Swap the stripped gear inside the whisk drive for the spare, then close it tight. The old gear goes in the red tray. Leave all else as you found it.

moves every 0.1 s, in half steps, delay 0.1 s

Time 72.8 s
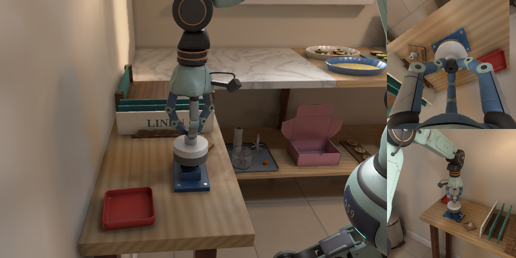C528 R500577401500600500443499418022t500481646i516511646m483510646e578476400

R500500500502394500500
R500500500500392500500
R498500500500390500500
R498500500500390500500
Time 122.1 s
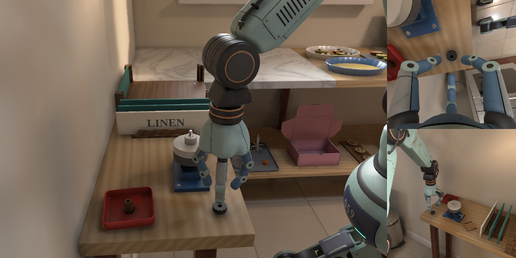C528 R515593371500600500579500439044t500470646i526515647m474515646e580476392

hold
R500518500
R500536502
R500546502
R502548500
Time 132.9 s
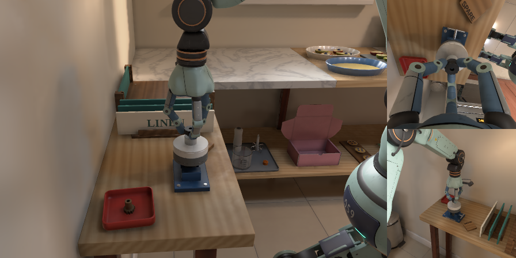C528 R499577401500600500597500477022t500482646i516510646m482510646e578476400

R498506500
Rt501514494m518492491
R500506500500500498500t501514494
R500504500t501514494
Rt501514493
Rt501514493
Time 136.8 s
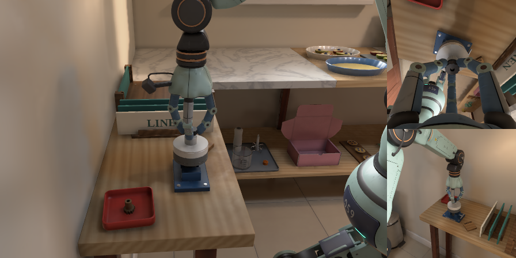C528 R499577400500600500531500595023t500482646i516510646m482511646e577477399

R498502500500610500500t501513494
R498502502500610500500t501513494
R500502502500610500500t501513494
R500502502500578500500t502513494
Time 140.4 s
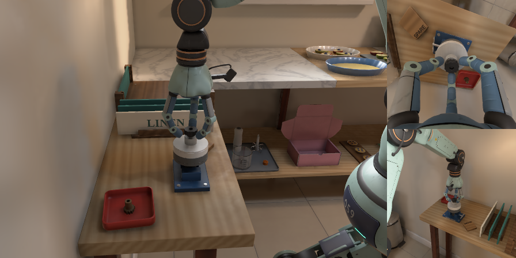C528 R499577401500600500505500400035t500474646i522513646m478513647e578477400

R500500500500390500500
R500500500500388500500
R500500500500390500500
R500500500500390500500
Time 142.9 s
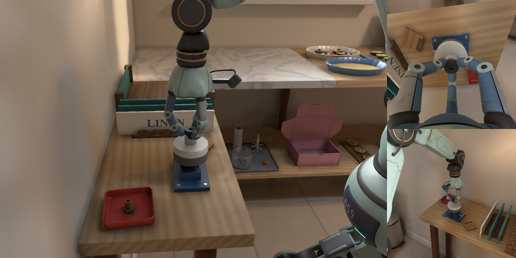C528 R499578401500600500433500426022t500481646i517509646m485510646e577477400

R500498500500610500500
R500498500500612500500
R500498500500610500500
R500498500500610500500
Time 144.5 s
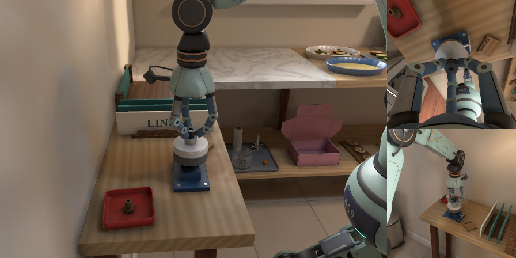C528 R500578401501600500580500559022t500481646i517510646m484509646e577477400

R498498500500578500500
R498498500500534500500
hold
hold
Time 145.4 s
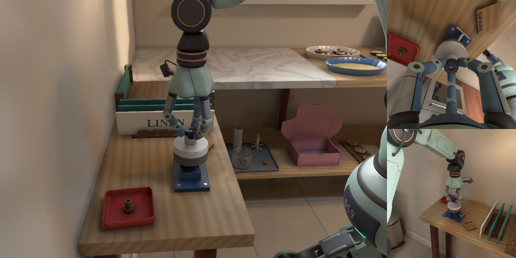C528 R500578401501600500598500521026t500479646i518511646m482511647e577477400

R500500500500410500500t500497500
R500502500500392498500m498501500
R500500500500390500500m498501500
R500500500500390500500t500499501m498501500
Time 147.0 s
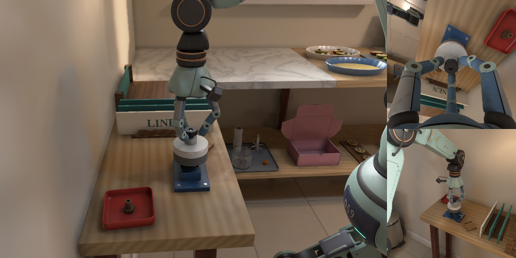C528 R500577401500600500402500479035t500475647i523513647m478513647e577477400

R500500500500388500500
R500500500500388500500
R500500500500386500500
R500500500500392500500
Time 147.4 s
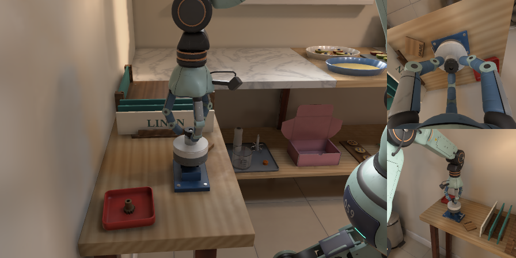C528 R500577401500600500451500413035t500475647i523513647m478513647e578477400

R500500500500388500500
R500500500500388500500
R500500500500390500500
R500500500500390500500
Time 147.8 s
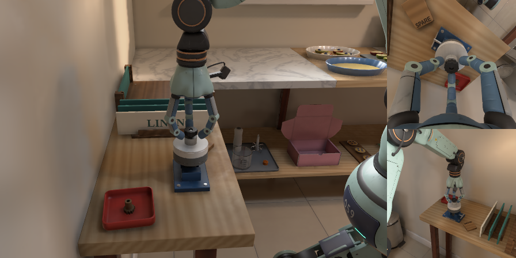C528 R500577401500600500532500405035t500475647i523513647m478513647e578477400

R500500500500390500500
R500500500500388500500
R500500500500396500500
R500500500500434500500
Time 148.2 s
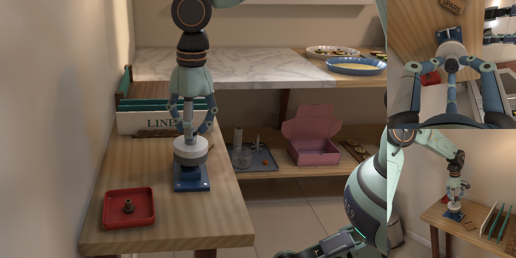C528 R500577401500600500591499459035t500475647i523513647m478513647e577477400

R500500500500478500500
R500500500500496500500
hold
Rt500506500i494497500m505497500
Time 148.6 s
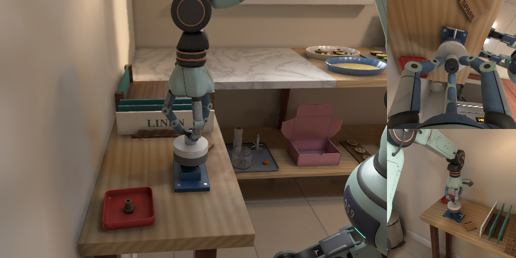C528 R500577401500600500597499477035t500475647i523513647m478513647e577477400

hold
R500500500500502500500t500506500
R500502500500506500500t500501499i494497499m505497499
R500502500500514500500t500505498i494496497m505497498
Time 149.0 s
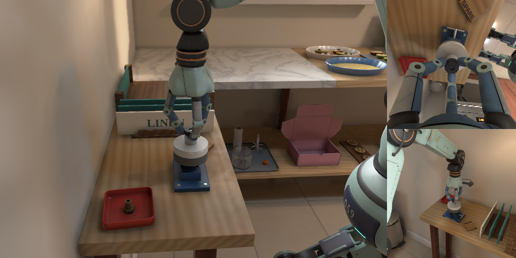C528 R499577401500600500597500475026t500479647i518510648m482511647e577477400

R502502500500550500500t500513494i484491491m515491492
R500502500500588500500t500521490i475486484m523486485
R500500500500608500500t500523488i472486482m525484483
R500500498500612500500
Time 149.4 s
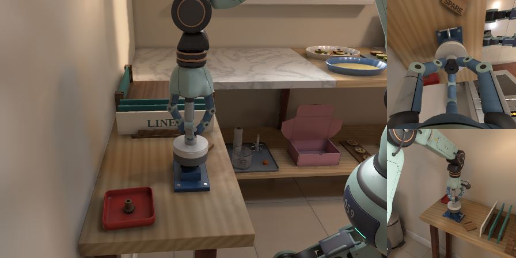C528 R500578401500600500569500427022t500481646i517508646m484511646e577477400

R500500498500610500500t500521489i472488483
R500500498500612500500
R500500498500612500500
R500498498500614500500
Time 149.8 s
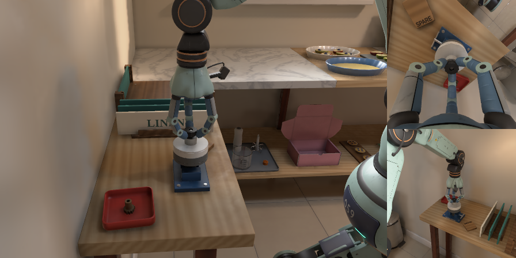C528 R500578401500600500492500400022t500481646i517508646m484511646e577477400

R500498498500610500500
R498500498500610500500
R498498498500610500500
R498498500500612500500i472490483m524483484
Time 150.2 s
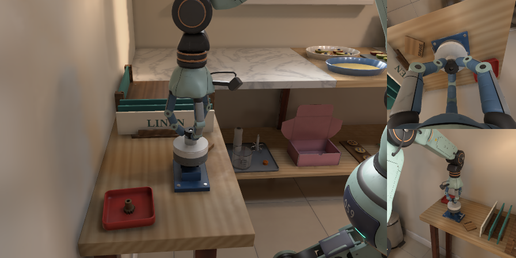C528 R500578401500600500421500438022t500481646i517508646m484511646e577477400

R498500500500610500500
R498498500500610500500
R498498500500614500500
R498498500500612502500
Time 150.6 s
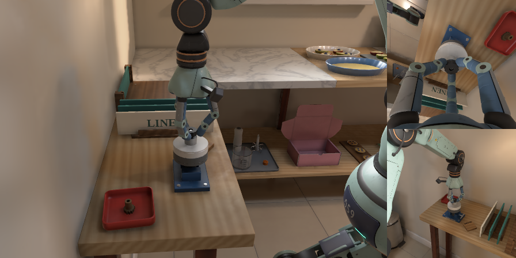C528 R500578401501600500402501518022t500481646i517508646m483510646e577477400

R498498500500610502500
R498498500500610500500
R498498502500610500500m525482483
R500498502500612500500
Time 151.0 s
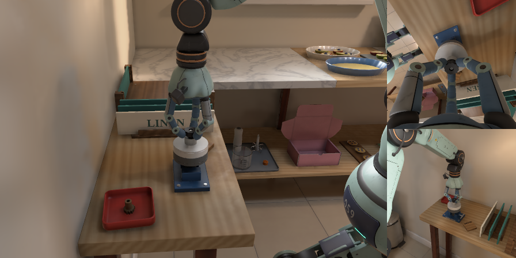C528 R500578401501600500446500584022t500481646i516509646m483510646e577477400

R500498502500612500500
R500498502500612500500
R500498500500610500500
R502498500500610500500
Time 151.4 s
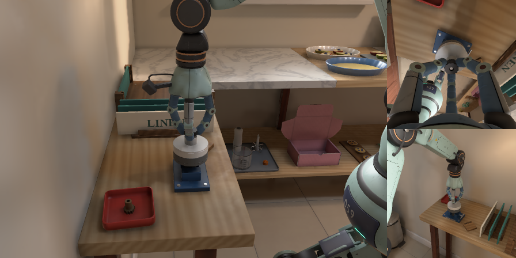C528 R499578401501600499526500597022t500481646i516509646m483510646e577477400

R502498500502612500500
R502498500502610500500
R502498500500610500500
R502498500500604500500
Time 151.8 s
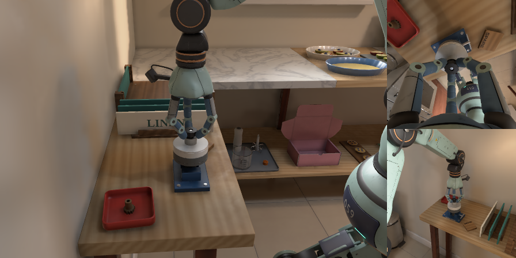C528 R499578401501600500589500545022t500481646i516509646m483510646e577477400

R502498500500564500500
hold
hold
hold
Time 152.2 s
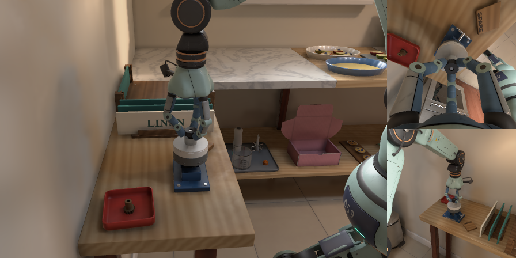C528 R499578401500600499598500518022t500481646i516509646m483510646e577477400

Rt500511495i485495493m514491493
R502498498500496500500t500499500i499500500m501500500
R502498498500494500500t500498500i502501500m498501500
R500498498500488500500t500496500i503502500m496502500
R500500500500452500500t500495499i504503499m495503499
R500500500500412500500i504503500m496502500
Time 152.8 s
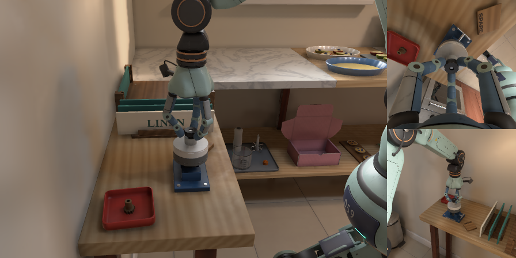C528 R499578401500600499596500527029t500477647i519511647m480511647e577477400

R500500500500394500500t500498500i503502500m498501500
R500500500500392500500
R500500500500394500500
R500500500500392500500
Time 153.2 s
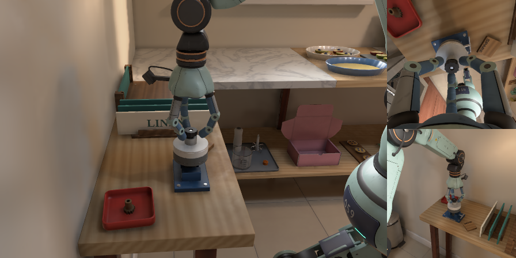C528 R500578401501600500549500587036t500474646i523513647m478513646e577477400

R500500500500392500500
R500500500500390500500
R500500500500392500500
R500500500500390500500
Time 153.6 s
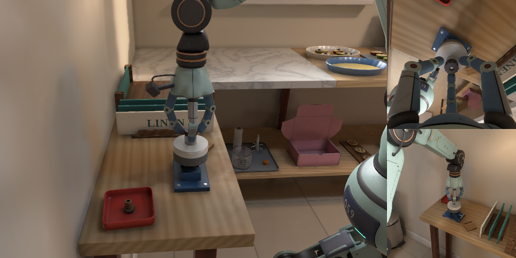C528 R500578401500600500471500596036t500474646i523513647m478513646e577477400

R500500500500392500500
R500500500500392500500
R500500500500392498500
R500500500500394498500
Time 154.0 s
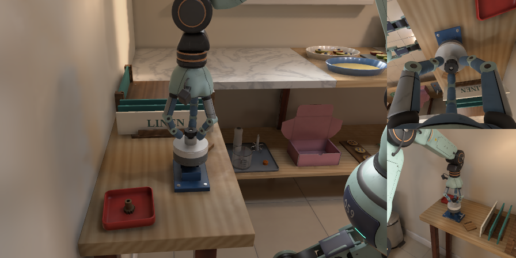C528 R500578401500600500410500544036t500474646i523513647m478513646e577477400

R500500500500392500500
R500500502500392500500
R500500500500392500500
R500500500500392500500
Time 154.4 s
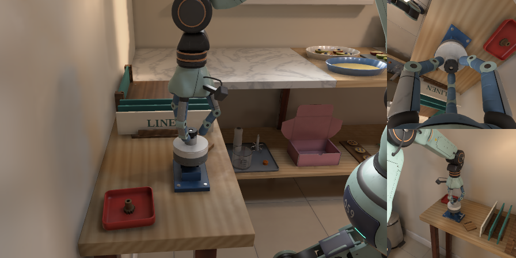C528 R500578401500600500406500466036t500474646i523513647m478513646e577477400

R500500500500390500500
R500500500500394500500
R500500500500394498500
R500500500500398498500
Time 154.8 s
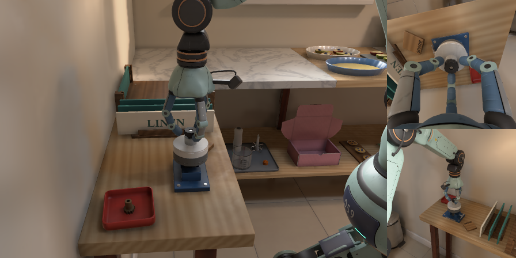C528 R500578401500600500460500408036t500474646i523513647m478513646e577477400

R500500500500434500500
hold
hold
hold
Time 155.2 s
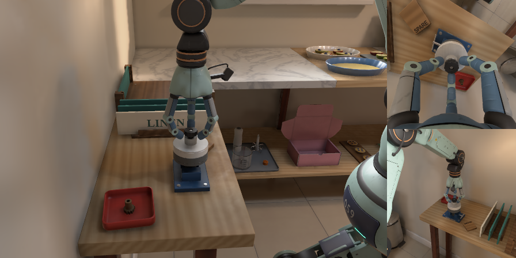C528 R500578401500600500498500400036t500474646i523513647m478513646e577477400

Rt500505500i495498500m504498500
R500500500500502500500
R500502500500504500500i495498500m504498500
R500502500500514500500t500505500i495497500m504498500
R500502500500550500500t500499500i500499500m504498500
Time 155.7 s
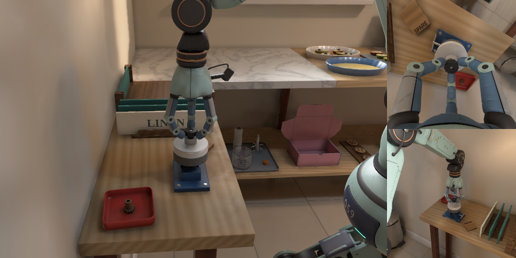C528 R500578401500600500496500400027t500479646i519511647m481511647e577477400

R500502500500586500500t500501500i498499499m501499500
R500502500500602500500t500509496i487493493m511492494
R500500500500608500500t500518491i477488487m520486487
R500500500500608500500t500525486i470484479m528481479
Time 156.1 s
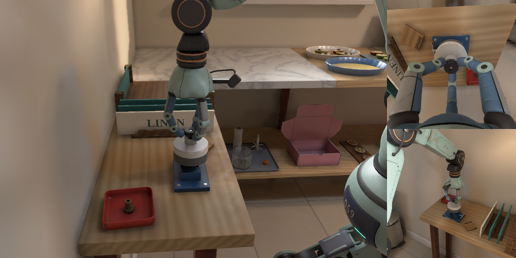C528 R500578401500600500437500422024t500480646i517510646m484511646e577477400

R500500500500606500500i472484480m527481480
R500498500500608500500i473484481
R500498500500606500500m526481481
R500498500500606500500
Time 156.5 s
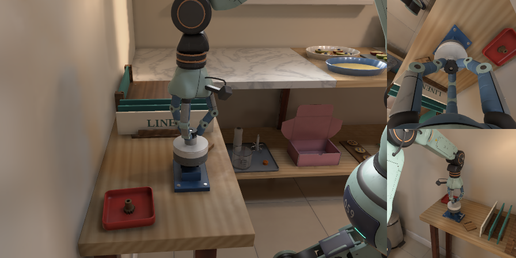C528 R499578401500600500400500490021t500481646i515510646m484511646e577477400

R500498500500610500500t500521489i476485484m523482483
R500498500500610500500t500522488i475484483m524481482
R502498500500604500500t500521489i476485484m523482483
R502498500500582500500t500517492i481489489m517484488
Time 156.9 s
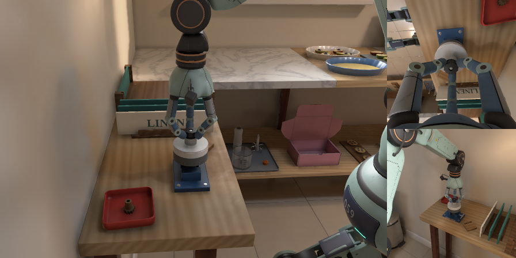C528 R499578401501600500424501565022t500481646i516509646m485511646e577477400

R500498500500556500500t500518491i479489487m518483487
R500498498500544502500t500520490i475488485m520480485
R500498498500542502500t500523488i472487482m522478482
R500498498500542500500t500524487i471486481m523477481
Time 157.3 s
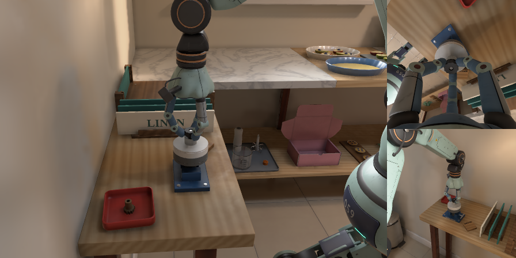C528 R500578401500600500459500591022t500481646i517508646m486512646e577477400

R500498498500540500500i470487481m522476481
R498498498500532500500m521475481
R498498498500520500500
R498498498500516500500i469489480m519474481
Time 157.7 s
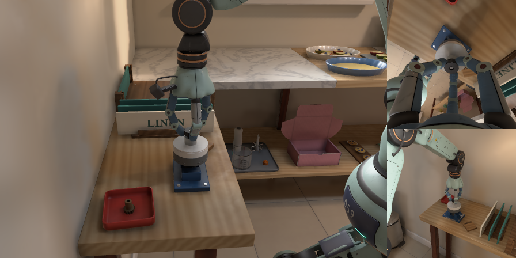C528 R500578401500600500482501598022t500480646i518507646m487513645e577477400

R498498498500516500500
R498498498500516500500i468490480m519473481
R498498498500516500500
R498498498500516500500i467491480m518472481
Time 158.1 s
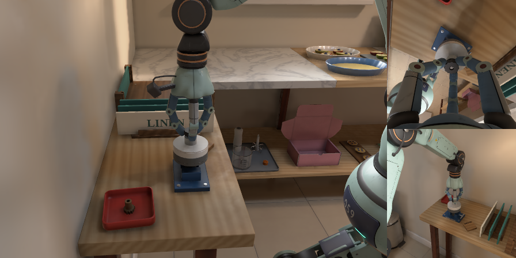C528 R500578401501600499493501600022t500480646i519506646m487513645e577477400

R496498499500516500500
R496498499500516500500t501524487i467492480m518472481
R496498499500516502500
R496498499500516502500t501523487i466492480m520479483
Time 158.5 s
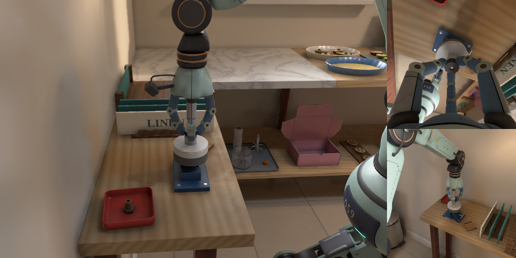C528 R500578401501600499503501600021t500481646i519507646m484506645e577477400

R498500500500498500500
hold
R498500500
Rt501523487i465492479m521481483
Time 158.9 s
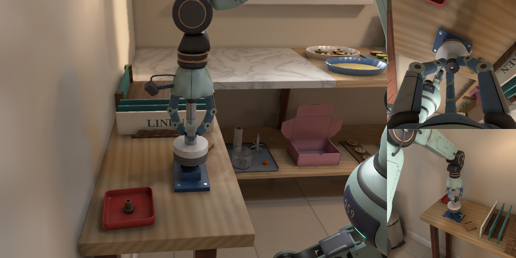C528 R500578401500600500503500600021t500481646i519507646m484506645e577477400

hold
R498500500500500500500t501516492i474493487m516488490
R498500500500498500500t500505498i492498497m505496497
R498500500500494500500t500499500i501500500m499500500
R498500500500492498500t500497500i503501500m497501500
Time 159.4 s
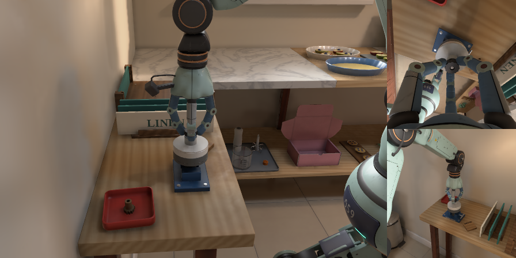C528 R500578401500600500500500600024t500480646i520508647m483507645e577477400

R498496500500492498500t500495500i504503500m495502500
R500482500500496500500t500481500i515511500m483511501
R500460500t500469500i523517500m473518501
R500434500i521515500
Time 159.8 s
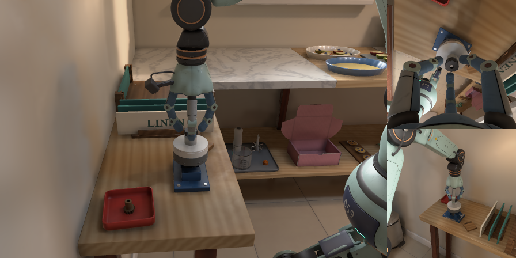C528 R500574401501600500496500600057t500462647i533517647m469516647e579476400

R500414500t500485500
R500414500
R500424500m498502500
R500444500
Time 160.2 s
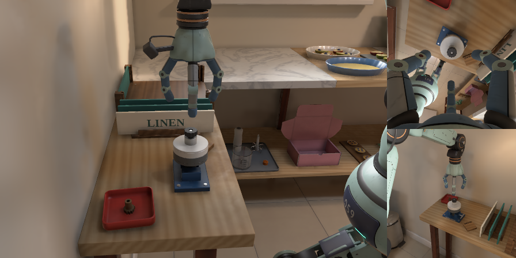C528 R500554401501600500496500600089t500447647i546526647m454526647e584473400

R500462500
R500482500
hold
hold
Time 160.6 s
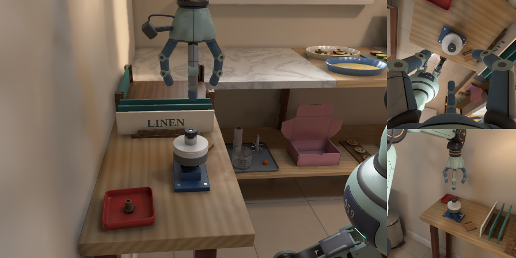C528 R500551401501600500496500600090t500447647i546526647m454526647e585473400

hold
hold
hold
hold
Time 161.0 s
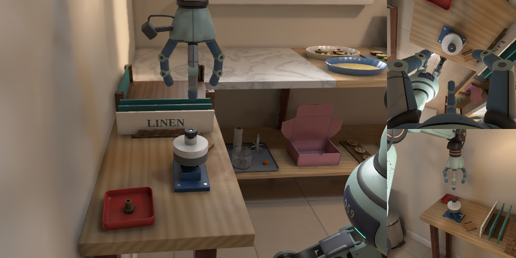C528 R500551401501600500496500600090t500447647i546526647m454526647e585473400

hold
hold
hold
hold
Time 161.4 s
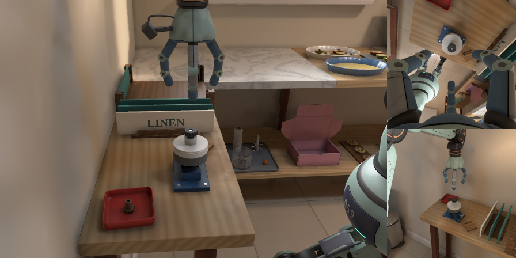C528 R500551401501600500496500600090t500447647i546526647m454526647e585473400

done
